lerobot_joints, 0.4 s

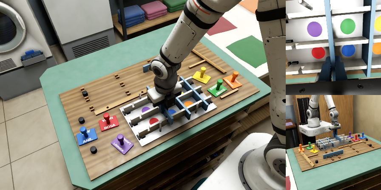R joints -5 24 132 -1 23 18, 441 35 78, 1 0 -100, -21 -98 0, 7. Torso joints 564. Base. Camera 119 373 719, 51 -39 -77, -65 -76 -5
{"j1.pos": -5.4, "j2.pos": 24.1, "j3.pos": 132.2, "j4.pos": -0.8, "j5.pos": 23.4, "j6.pos": 18.1, "grip.pos": 6, "t1.pos": 564.4, "forward.pos": 0.0, "left.pos": 0.0, "turn_left.pos": 0.0}

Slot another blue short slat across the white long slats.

{"j1.pos": -5.4, "j2.pos": 28.4, "j3.pos": 132.5, "j4.pos": -1.0, "j5.pos": 18.6, "j6.pos": 18.4, "grip.pos": 0, "t1.pos": 564.5, "forward.pos": 0.1, "left.pos": 0.0, "turn_left.pos": 0.0}
